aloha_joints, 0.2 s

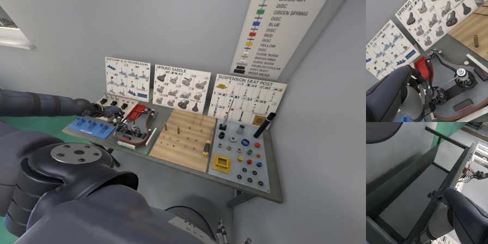R joints -50 12 -5 100 125 -31 135, 229 -163 702, 95 -2 -30, -5 97 -22, 96, tips 15 -12 123, 21 106 124, 4 106 125, -13 107 122, -28 104 102. L joints 42 114 -85 109 72 -12 30, 321 593 923, 0 1 -100, -97 -25 0, 5, tips 17 -32 107, 19 -58 108, 7 -45 63, -10 -43 56, -22 -42 51. Torso joints 739. Head 32 49. Camera 117 41 1448, 56 35 -75, 52 -85 0
[0.741, 1.996, -1.488, 1.908, 1.258, -0.202, 0.521, 0.05, 0.017, -0.032, 0.107, 0.019, -0.058, 0.108, 0.007, -0.045, 0.063, -0.010, -0.043, 0.056, -0.022, -0.042, 0.051, -0.873, 0.209, -0.089, 1.738, 2.187, -0.543, 2.350, 1.00, 0.015, -0.012, 0.123, 0.021, 0.106, 0.124, 0.004, 0.106, 0.125, -0.013, 0.107, 0.122, -0.028, 0.104, 0.102, 0.739, 0.551, 0.849]

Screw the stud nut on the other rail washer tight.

[0.886, 1.994, -1.571, 1.935, 1.063, -0.303, 0.753, 0.06, 0.017, -0.033, 0.107, 0.019, -0.059, 0.108, 0.007, -0.045, 0.063, -0.010, -0.043, 0.056, -0.022, -0.042, 0.051, -0.872, 0.209, -0.089, 1.738, 2.186, -0.542, 2.350, 1.00, 0.015, -0.012, 0.123, 0.021, 0.106, 0.124, 0.004, 0.106, 0.125, -0.013, 0.107, 0.122, -0.028, 0.104, 0.102, 0.739, 0.551, 0.850]
